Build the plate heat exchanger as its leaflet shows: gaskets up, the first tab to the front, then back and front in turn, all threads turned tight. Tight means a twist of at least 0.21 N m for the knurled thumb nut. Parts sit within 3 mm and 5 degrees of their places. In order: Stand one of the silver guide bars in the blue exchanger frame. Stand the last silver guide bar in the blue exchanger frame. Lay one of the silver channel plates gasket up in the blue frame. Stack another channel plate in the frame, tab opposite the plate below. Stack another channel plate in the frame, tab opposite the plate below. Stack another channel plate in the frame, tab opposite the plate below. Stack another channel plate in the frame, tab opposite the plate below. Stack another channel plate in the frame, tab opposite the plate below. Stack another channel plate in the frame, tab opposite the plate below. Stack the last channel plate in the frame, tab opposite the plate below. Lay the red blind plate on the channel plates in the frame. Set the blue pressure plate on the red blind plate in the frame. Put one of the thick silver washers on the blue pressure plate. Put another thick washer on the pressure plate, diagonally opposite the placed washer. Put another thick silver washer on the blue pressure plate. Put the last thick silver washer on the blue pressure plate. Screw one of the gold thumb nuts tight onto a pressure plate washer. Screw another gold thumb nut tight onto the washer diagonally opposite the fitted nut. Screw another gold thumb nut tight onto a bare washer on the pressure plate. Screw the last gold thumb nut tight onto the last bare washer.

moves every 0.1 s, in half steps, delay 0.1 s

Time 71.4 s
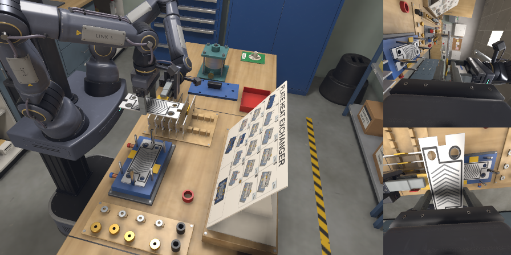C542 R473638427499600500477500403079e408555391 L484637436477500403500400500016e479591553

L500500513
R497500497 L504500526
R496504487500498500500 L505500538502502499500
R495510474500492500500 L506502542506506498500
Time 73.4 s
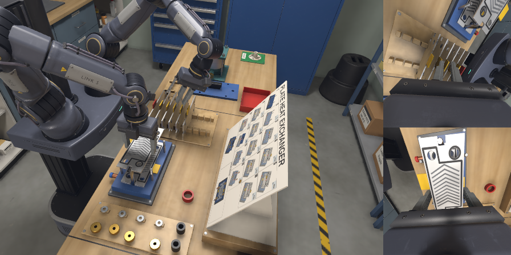C542 R469661399500600500597500476079e406559381 L500655455466594496407466490016e474573516

L526514511501544454500
R498498501500500500500 L525512507500542456500
L520508504498534465500
L511506503496522478500
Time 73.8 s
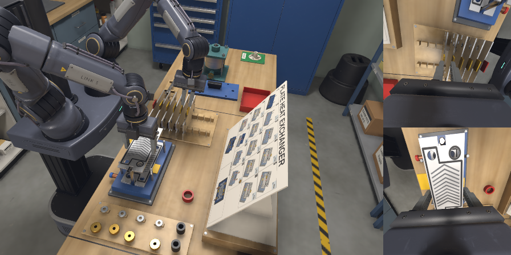C542 R469661399500600500597500477079e406559381 L505658456495600501402495519016e469568516

L505502503497510488500
R499498502
hold
hold
hold
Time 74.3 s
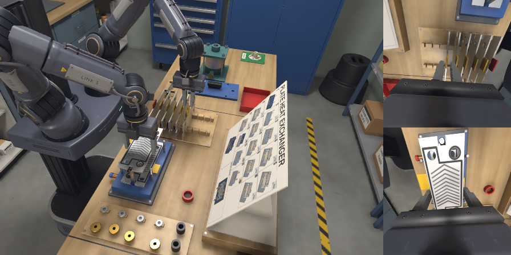C542 R469661399500600500597500477079e406559381 L506658456500600500403500523016e468567517

hold
R499498502
hold
R499496502
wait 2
R499502502 L499510502
R499508502502500501500 L498522501
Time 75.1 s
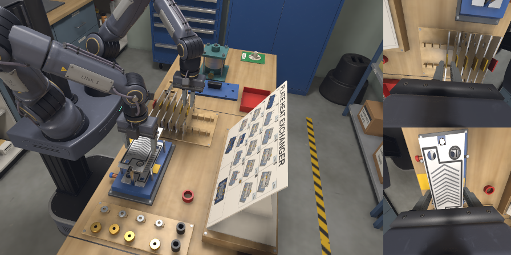C542 R469661399500600500597500477079e406559381 L506659456500600500403500523016e468568517

R499514502e511512488 L500532500
R498522501e515512487 L500536500
R498538501e523514487 L499528502
R496550501e533518486 L499514502
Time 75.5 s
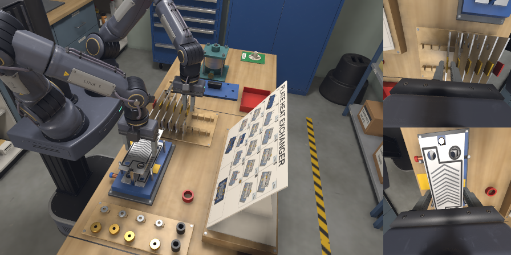C542 R469666399499600501597501477079e409562378 L506666456500600500403500523016e471570515

R496552501 L498506501
R499548502
R499536502
R499522502
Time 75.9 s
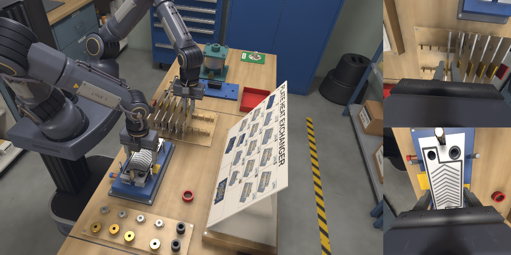C542 R469677399499600501597501477079e416566376 L506667456500600500403500523016e471570515

hold
R498500501
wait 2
R498500501500500500513 L499498502500500500484
hold
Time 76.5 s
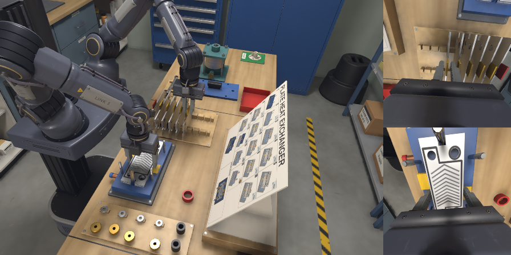C542 R469679399500600501597500477079e417566376 L506667456500600500403500523016e471570515

hold
hold
hold
hold
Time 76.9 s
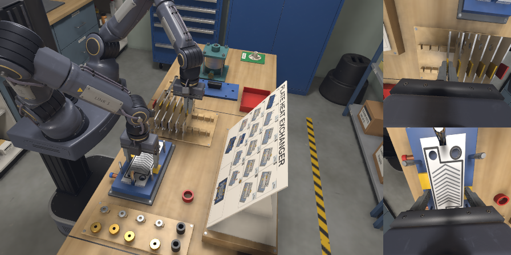C542 R469679399500600501597500477092e417566376 L506667456500600500403500523003e471570515

R500486500 L498486501
R498464501 L498464501
R499432502500504500500 L498430501
R499402504500510500500 L498396501
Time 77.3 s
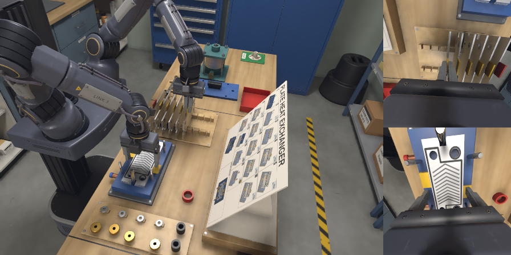C542 R469674399500600501597501476092e412563378 L506662456500600500403500523003e468568517

R498394507498522501500 L496390501501498502500
R500406513500542500500 L494402500502494506500
R499434517501556502500 L487436498503484516500
R499454519501562502500 L481466491505472530500
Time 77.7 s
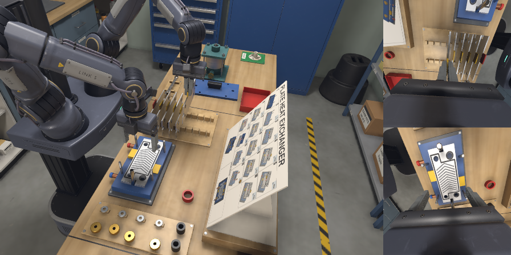C542 R469655400500600501592500460092e403558383 L506643456498600500402498521003e464564519

R499466519500564500500 L474490489503462539500
R499470519498564501500 L468500484500456544500
R498470521498564501500 L466500483497456545500
R500470521500562500500 L468500482492456544500
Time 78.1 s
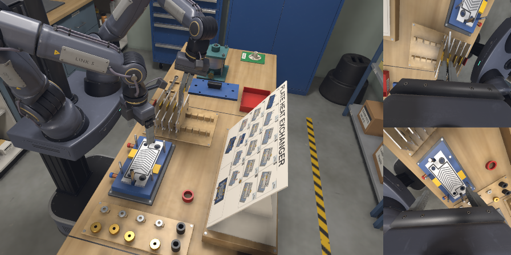C542 R469646405500600500560500420092e400555387 L500639453468595497406468491003e470570515

R499470519500562500500 L470500482490456543500
R497470520500564500500 L471500479485456542500
R497470520500564500500 L472498477481456541500
R500470521500564500500 L474496476478456540500
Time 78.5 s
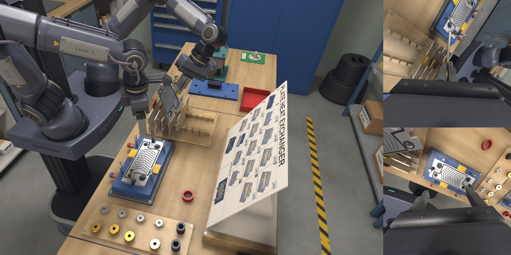C542 R469640409500600500517500401092e398554389 L494640449445579475427439468003e474573520

R500472521500556500500 L476496476475456536500
R500470521500544500500 L478496475473456535500
R499472523500528500500 L479494477470456532500
R500476529500514500500 L481494477467456531500
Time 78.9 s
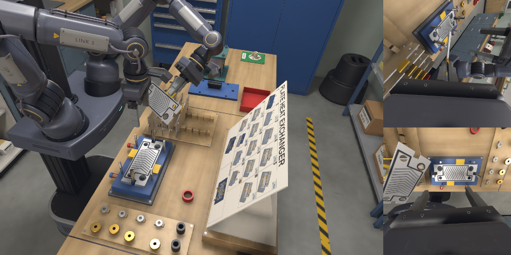C542 R470635412500600500482500402092e398554390 L489639444439559447455419462003e475575527

R503482537 L482494476464456527500
R506490540 L485496477461456524500
R506496542 L486496481460456520500
R508498539 L489494483461458516500
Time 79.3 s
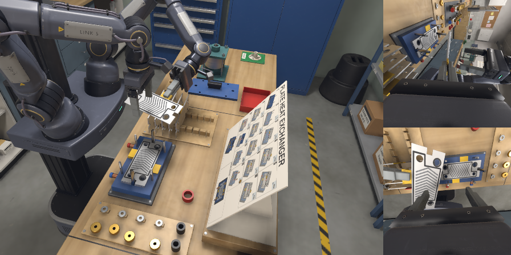C542 R471631420500600500476500403092e401554391 L486638438455525415488403478003e476580543

R506498534 L490494486466464512500
R503500524 L491496492473474508500
R501500512 L494498495484484503500
hold
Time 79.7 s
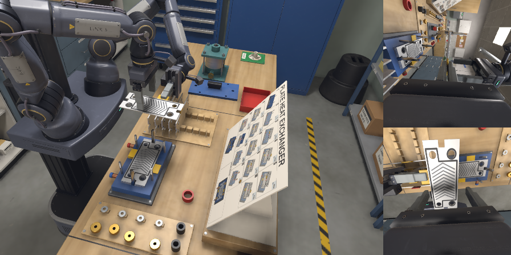C542 R472631427500600500476500403092e404554392 L484637436474503404499400497003e478589551

hold
hold
hold
L498498501498500501500
R498500499 L498498499
